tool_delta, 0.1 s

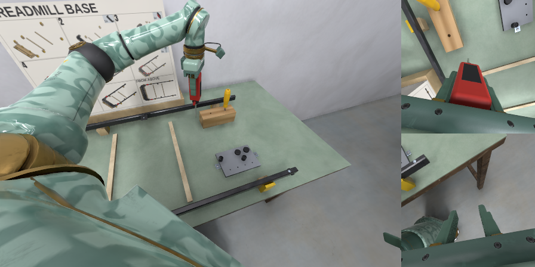R 472 398 9, 2 87 49, 100 -1 -3, 40. L -22 294 480, -1 100 0, -23 -1 -97, 42. Base. Head 32 50. Camera 551, 0 77 64, 100 0 0

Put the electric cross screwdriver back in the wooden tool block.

R500500500500500500500 L519474498501500480490 E500500
